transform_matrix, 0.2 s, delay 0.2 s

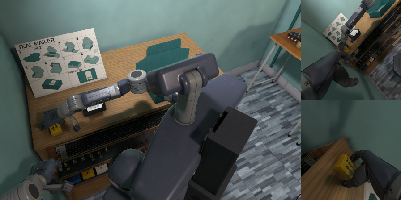R 657 149 853, 46 -13 -88, 42 90 8, 75, tips 15 2 124, 24 92 126, 6 92 126, -10 41 66, -21 39 60. L 309 346 1038, 6 -6 -100, -70 71 -9, 59, tips 15 -10 124, 24 -84 125, 7 -84 125, -10 -40 67, -21 -38 59. Base. Camera -148 430 1839, 39 -54 -75, -80 -60 1
right matrix: -0.781 0.422 0.461 0.657 0.409 0.903 -0.134 0.149 -0.472 0.084 -0.877 0.853; gripper: 0.075; thumb: 0.015 0.002 0.124; index: 0.024 0.092 0.126; middle: 0.006 0.092 0.126; ring: -0.010 0.041 0.066; little: -0.021 0.039 0.060
left matrix: -0.711 -0.700 0.065 0.309 -0.703 0.709 -0.061 0.346 -0.003 -0.089 -0.996 1.038; gripper: 0.059; thumb: 0.015 -0.010 0.124; index: 0.024 -0.084 0.125; middle: 0.007 -0.084 0.125; ring: -0.010 -0.040 0.067; little: -0.021 -0.038 0.059
base: 0.000 0.000 0.000

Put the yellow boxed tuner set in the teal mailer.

right matrix: -0.781 0.421 0.461 0.657 0.409 0.903 -0.133 0.149 -0.472 0.084 -0.877 0.849; gripper: 0.076; thumb: 0.015 0.001 0.124; index: 0.024 0.092 0.125; little: -0.021 0.039 0.059
left little: -0.021 -0.039 0.059
